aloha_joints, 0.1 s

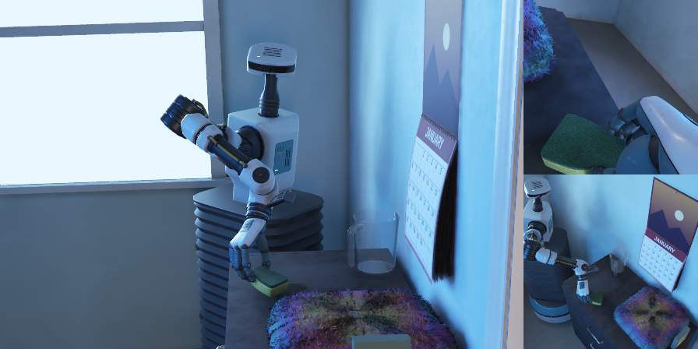R joints -16 124 101 -108 62 -50, 463 -505 908, 29 -1 -96, -1 -100 1, 35, tips 16 17 125, 21 69 126, 4 66 126, -12 61 122, -28 61 110. Torso joints 225. Camera 1654 -1702 1605, -67 69 -25, 72 69 -3
[-0.279, 2.166, 1.760, -1.878, 1.074, -0.865, 0.37, 0.016, 0.017, 0.125, 0.021, 0.069, 0.126, 0.004, 0.066, 0.126, -0.012, 0.061, 0.122, -0.028, 0.061, 0.110, 0.225]

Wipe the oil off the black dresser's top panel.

[-0.293, 2.138, 1.761, -1.913, 1.034, -0.903, 0.21, 0.015, 0.026, 0.124, 0.021, 0.064, 0.126, 0.004, 0.063, 0.125, -0.012, 0.059, 0.122, -0.028, 0.062, 0.110, 0.225]
